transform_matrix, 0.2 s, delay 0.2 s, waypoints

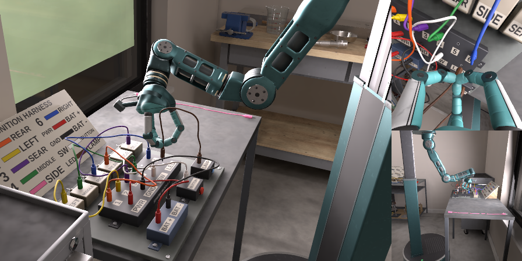R 472 10 892, -16 31 -94, -53 -83 -18, 0, tips 0 -10 138, 4 2 137, -9 5 137. Base. Camera 494 888 1397, -11 -88 -46, -99 9 6
matrix: 0.832 -0.531 -0.160 0.472 -0.469 -0.828 0.306 0.010 -0.295 -0.180 -0.938 0.892; gripper: 0.000; thumb: 0.000 -0.010 0.138; index: 0.004 0.002 0.137; middle: -0.009 0.005 0.137
base: 0.000 0.000 0.000

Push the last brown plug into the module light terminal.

matrix: 0.831 -0.535 -0.154 0.472 -0.476 -0.826 0.302 0.010 -0.288 -0.177 -0.941 0.893; thumb: 0.000 0.000 0.130; index: -0.007 -0.005 0.127; middle: 0.003 -0.002 0.128
